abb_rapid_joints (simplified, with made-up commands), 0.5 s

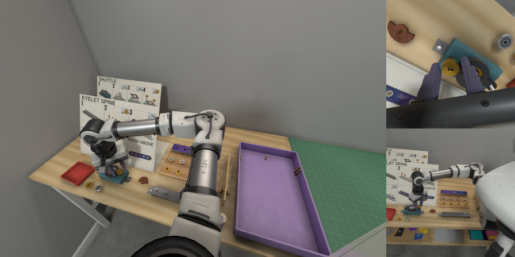R joints 37 95 -92 112 -86 86 -115, 676 152 61, 1 0 -100, -18 98 0, 32. Torso joints 591. Base. Camera 250 -28 592, 71 -25 -65, -33 -94 0
MoveAbsJ [36.8,95.5,-91.8,112.3,-86.2,86.2,-115.2], v10, fine, tool0;
g_MoveTo 31.8;
Set_torso [591.4];
Set_base [0.0,0.0,0.0];

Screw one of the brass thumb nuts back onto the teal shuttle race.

MoveAbsJ [36.7,95.5,-91.8,112.3,-86.2,86.2,-115.0], v10, fine, tool0;
g_MoveTo 0.0;
Set_base [0.0,-0.1,0.0];
